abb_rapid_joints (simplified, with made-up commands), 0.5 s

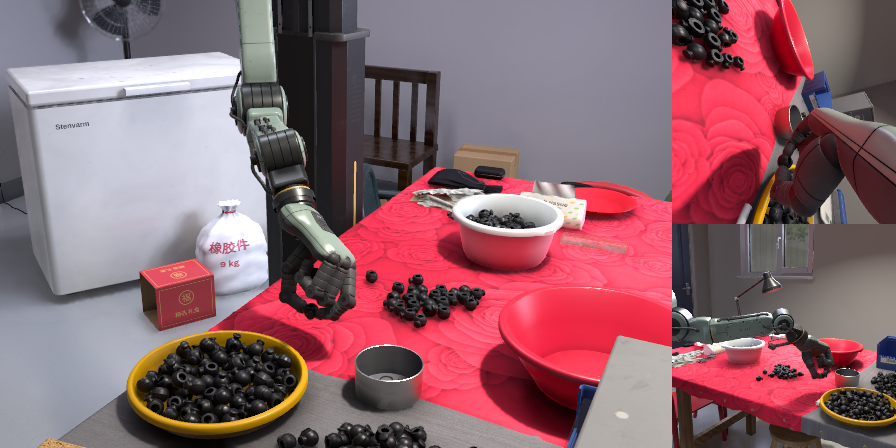R joints -48 19 79 11 -53 -59, 514 507 65, 50 3 -87, -7 100 -1, 8, tips 22 37 128, 24 73 131, 8 54 76, -13 51 68. Torso joints 672. Camera 1310 1167 619, -74 -57 -36, -61 79 0
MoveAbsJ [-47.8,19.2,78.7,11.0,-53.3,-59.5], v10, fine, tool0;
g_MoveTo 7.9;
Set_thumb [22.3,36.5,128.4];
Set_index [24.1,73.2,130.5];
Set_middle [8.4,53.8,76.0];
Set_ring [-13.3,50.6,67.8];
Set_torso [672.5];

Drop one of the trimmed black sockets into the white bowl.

MoveAbsJ [-56.3,11.0,97.6,7.6,-60.0,-48.2], v300, fine, tool0;
g_MoveTo 0.0;
Set_thumb [22.4,41.1,126.9];
Set_index [25.0,67.7,128.2];
Set_middle [8.4,53.9,75.8];
Set_ring [-13.8,51.1,67.3];
